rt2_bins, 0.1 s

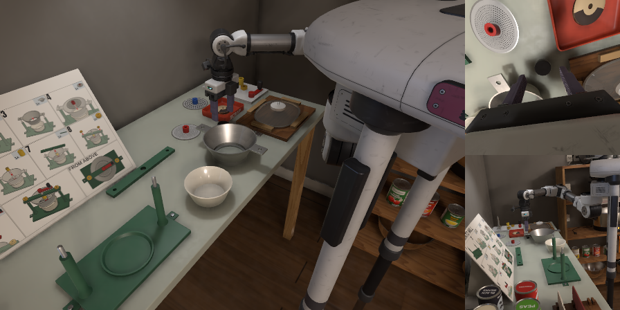R 669 62 876, 0 0 -100, 31 -95 0, 67. Base. Camera -64 517 1360, 66 -44 -61, -56 -83 1

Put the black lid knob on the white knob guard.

0 128 128 124 128 128 128 100 128 128 128
